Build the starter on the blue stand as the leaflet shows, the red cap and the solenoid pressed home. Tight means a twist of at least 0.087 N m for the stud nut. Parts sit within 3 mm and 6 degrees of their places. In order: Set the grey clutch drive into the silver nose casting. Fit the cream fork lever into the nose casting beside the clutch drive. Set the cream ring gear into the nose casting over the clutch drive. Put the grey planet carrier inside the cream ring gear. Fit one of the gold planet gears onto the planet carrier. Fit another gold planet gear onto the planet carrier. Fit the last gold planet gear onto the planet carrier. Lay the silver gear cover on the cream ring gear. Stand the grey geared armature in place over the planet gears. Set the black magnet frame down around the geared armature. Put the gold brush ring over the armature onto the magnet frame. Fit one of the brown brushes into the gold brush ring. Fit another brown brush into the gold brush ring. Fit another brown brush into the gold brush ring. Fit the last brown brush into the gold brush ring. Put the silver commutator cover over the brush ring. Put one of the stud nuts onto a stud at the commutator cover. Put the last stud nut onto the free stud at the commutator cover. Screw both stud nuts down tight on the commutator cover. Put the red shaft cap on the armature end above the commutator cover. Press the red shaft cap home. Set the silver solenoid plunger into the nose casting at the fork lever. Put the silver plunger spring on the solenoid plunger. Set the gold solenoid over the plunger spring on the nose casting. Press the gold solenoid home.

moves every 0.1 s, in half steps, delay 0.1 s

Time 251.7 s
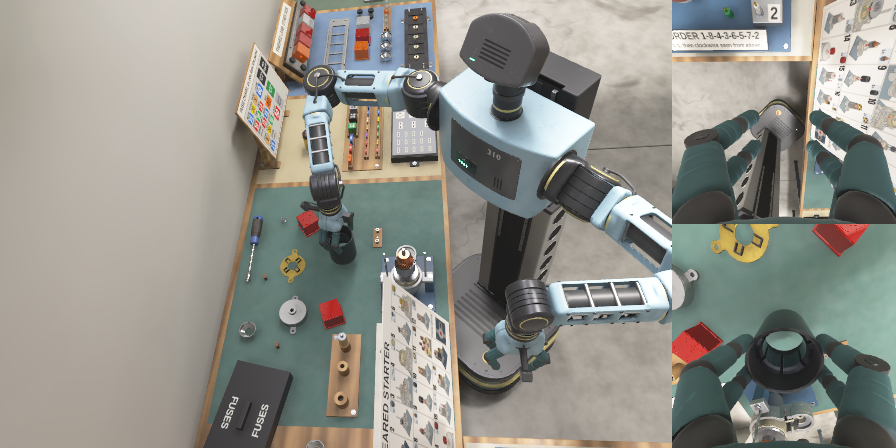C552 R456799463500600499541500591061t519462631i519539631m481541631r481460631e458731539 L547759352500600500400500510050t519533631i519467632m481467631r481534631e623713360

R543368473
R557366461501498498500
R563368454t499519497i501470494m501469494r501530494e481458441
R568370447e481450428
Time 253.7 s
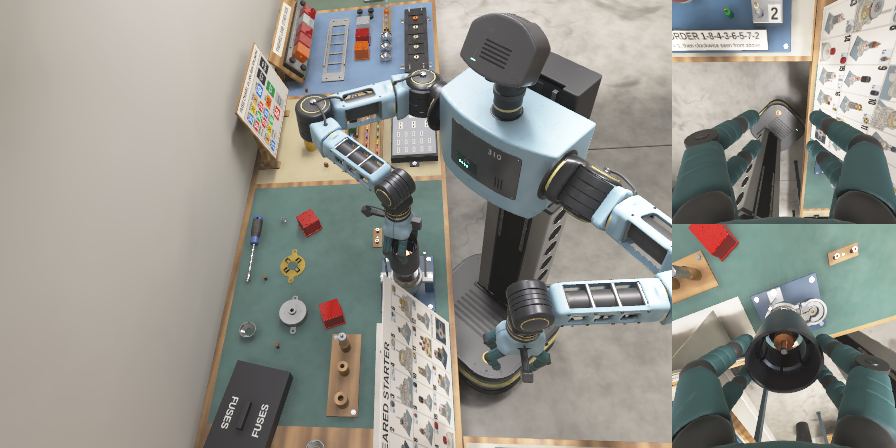C552 R499776435501600500540499592061t519462630i519539631m481541631r481460631e455721498 L547759352499600500400499510050t519533631i519467632m481467631r481534631e624713360

Ri501470493m501469493r501530494
Ri501470493m501469493r501530494
R502494501i502470493m502469493r502530494
R502496501i502470493m502469493r502530494
R502500501i502470493m502469493r502530494
R499506502i502470493m502469493r502530494
R500510503i502470493m502469493r502530494
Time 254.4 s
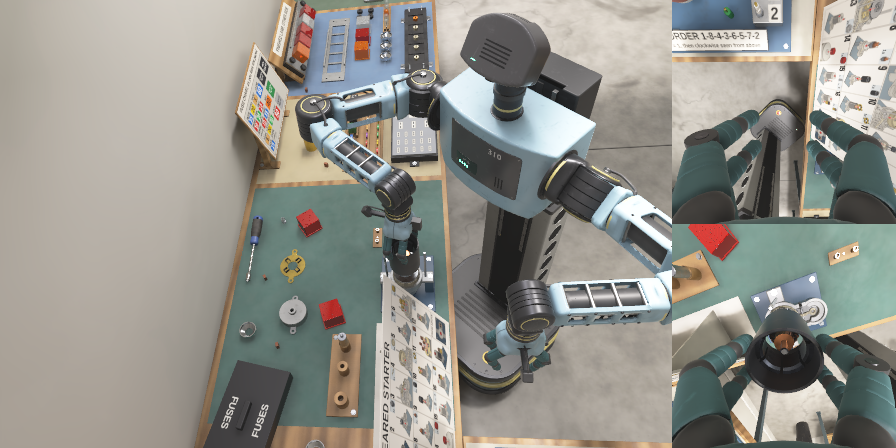C552 R499777435502600500540499592061t519462630i519539631m481541631r481460631e455721498 L547759352499600500400499510050t519533631i519467632m481467631r481534631e624713360

R500510503i502470493m502469493r502530494
R500510503500498500500i502470493m502469493r502530494
R500508503i502470493m502469493r502530494
R500508503i502470493m502469493r502530494
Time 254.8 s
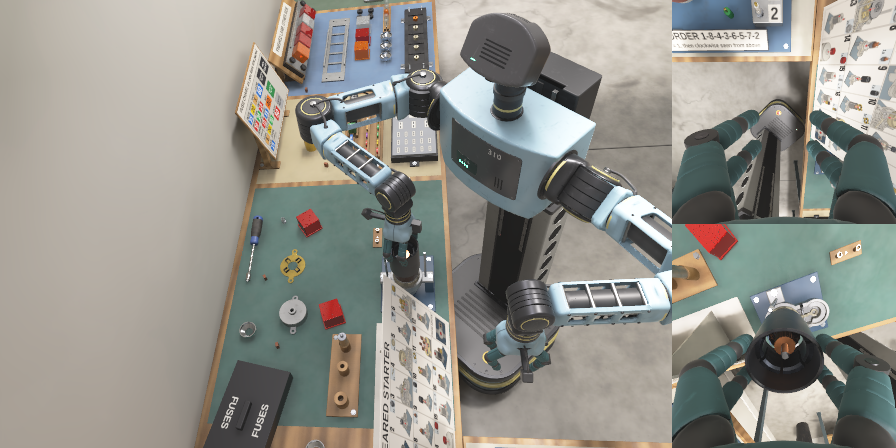C552 R499779435502600500540499592061t519462630i519539631m481541631r481460631e455722498 L547759352499600500400499510050t519533631i519467632m481467631r481534631e624713360

R500510503i502470493m502469493r502530494
R502510504i502470493m502469493r502530494
R502510504i502470493m502469493r502530494
R502510504i502470493m502469493r502530494
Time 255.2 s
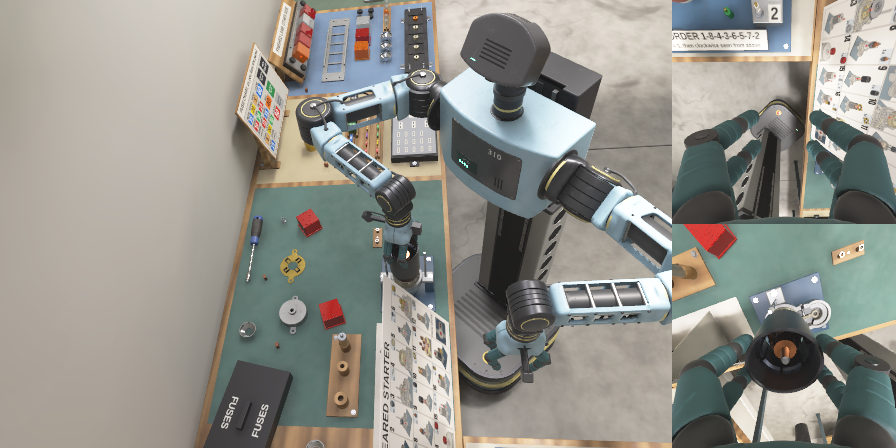C552 R499781435501600500539499592061t519462630i519539631m481541631r481460631e455723498 L547759352499600500400499510050t519533631i519467632m481467631r481534631e624713360

R500510503i502470493m502469493r502530494
R500510503i502470493m502469493r502530494
R500510503i502470493m502469493r502530494
R500508503i502470493m502469493r502530494
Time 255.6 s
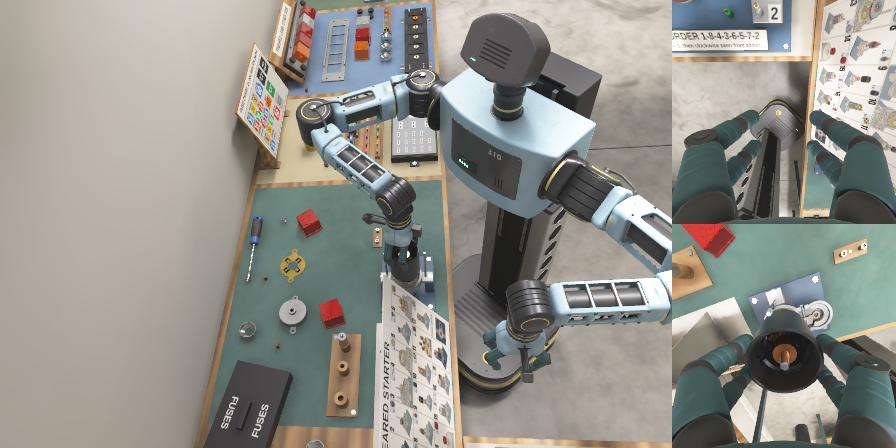C552 R499784435501600500539499592061t519462630i519539631m481541631r481460631e455724498 L547759352499600500400499510050t519533631i519467632m481467631r481534631e624713360

R500508503i502470493m502469493r502530494
R500508503i502470493m502469493r502530494
R502510504i502470493m502469493r502530494
R502510504i502470493m502469493r502530494
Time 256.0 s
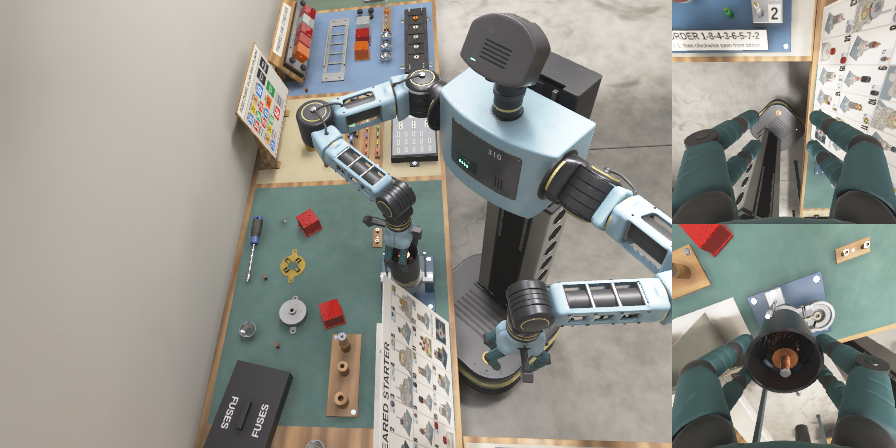C552 R498786435502600500539499592061t519462630i519539631m481541631r481460631e455725498 L547759352499600500400499510050t519533631i519467632m481467631r481534631e624713360

R502510504i502470493m502469493r502530494
R500510503i502470493m502469493r502530494
R500510503i502470493m502469493r502530494
R500510503i502470493m502469493r502530494
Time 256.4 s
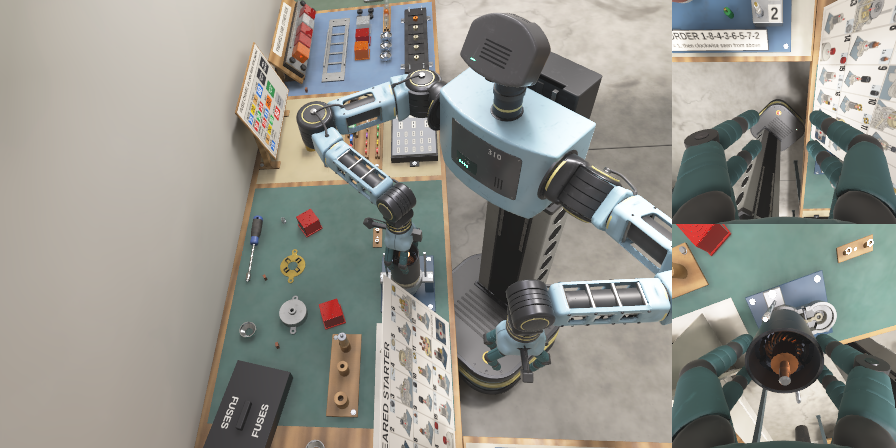C552 R499788435502600500539499592061t519462630i519539631m481541631r481460631e455727498 L547759352499600500400499510050t519533631i519467632m481467631r481534631e624713360

R500510503i502470493m502469493r502530494
R500510503i502470493m502469493r502530494
R500508503i502470493m502469493r502530494
Ri502470493m502469493r502530494
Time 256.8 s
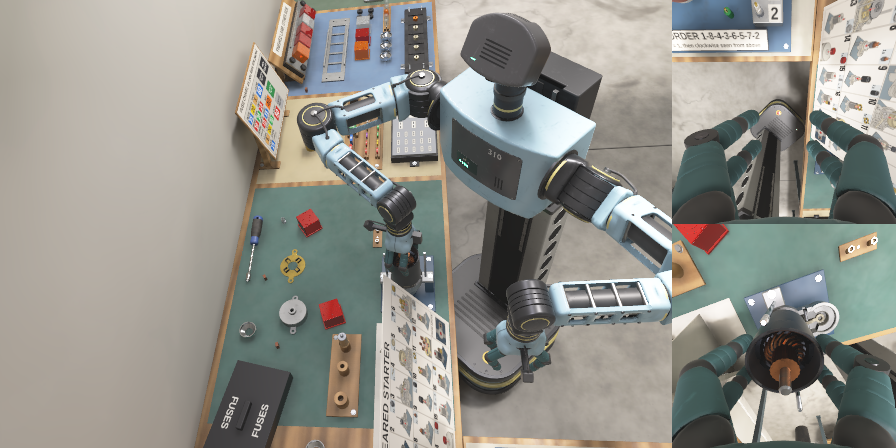C552 R499791435502600500539499592061t519462630i519539631m481541631r481460631e455728498 L547759352499600500400499510050t519533631i519467632m481467631r481534631e624713360

Ri502470493m502469493r503530494
Ri503470493m503469493r503530494
Ri503470493m503469493r503530494
Ri503470493m503469493r503530494
Ri503470493m503469493r503530494
Ri503470493m503469493r503530494
Ri503470493m503469493r503530494
Ri503470493m503469493r503530494
Ri503470493m503469493r503530494
Ri503470493m503469493r503530494
Ri503470493m503469493r503530494
Ri503470493m503469493r503530494
Ri503470493m503469493r503530494
R499500504t499514498i502477496m502476496r502523496
Rt500505500i501492500m501492500r501508500
Rt500499500i500501500m500501500r500499500
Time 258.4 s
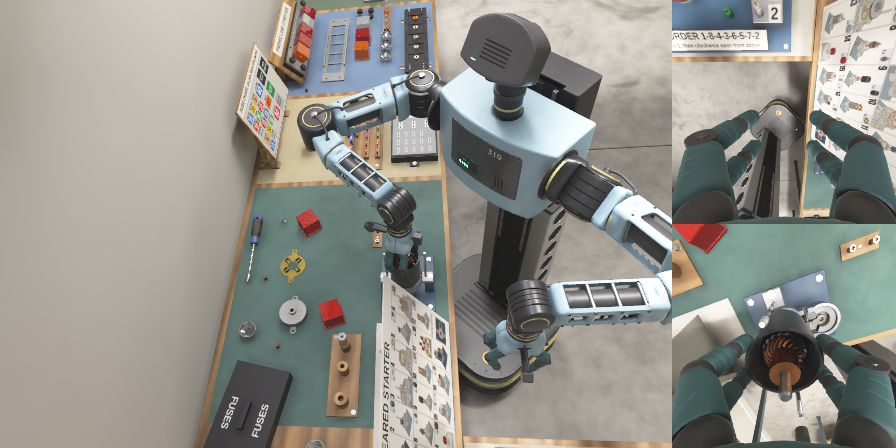C552 R499792435502600500539499592061t519462630i519540631m481541631r481460631e455728498 L547759352499600500400499510050t519533631i519467632m481467631r481534631e623713360

Rt500497500i500503500m500503500r500497500
Rt500495500i500504500m500504500r500495500
Rt499491500i500507500m500507500r500493500
Rt499493501i500505500r500493500
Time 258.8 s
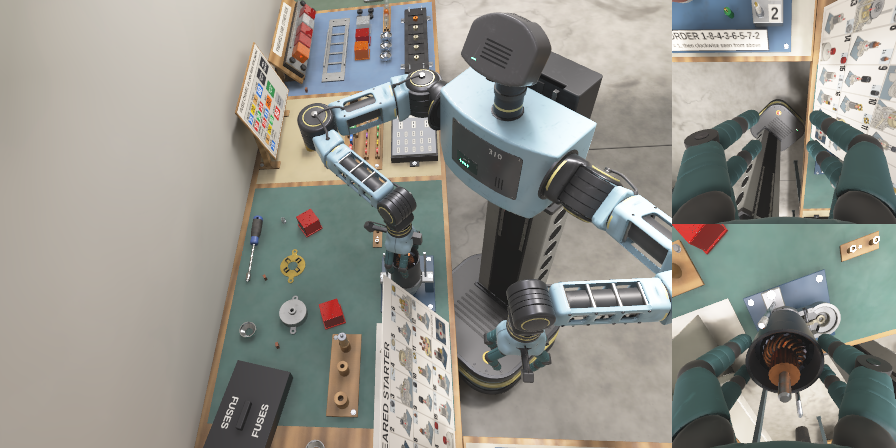C552 R498792435501600500539499592068t519459631i519543631m481544631r481457631e455728498 L547759352499600500400499510050t519533631i519467632m481467631r481534631e623713360

Rt499496501i500503500m500502500r500497500
R502496501m500499500
R502486501t500501500r500501500
R500472503
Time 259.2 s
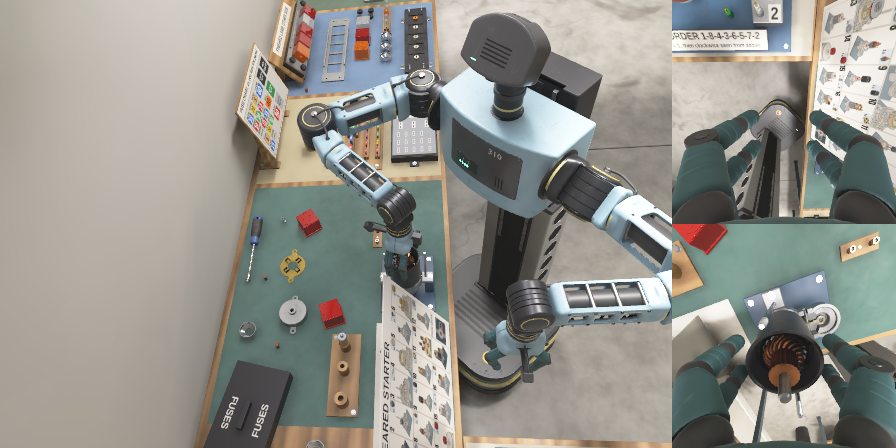C552 R498792435501600500539499592079t518452632i519547631m481549631r481452631e455728498 L547759352499600500400499510050t519533631i519467632m481467631r481534631e623713360

R500450503
R500434503
R500422503
R500420503
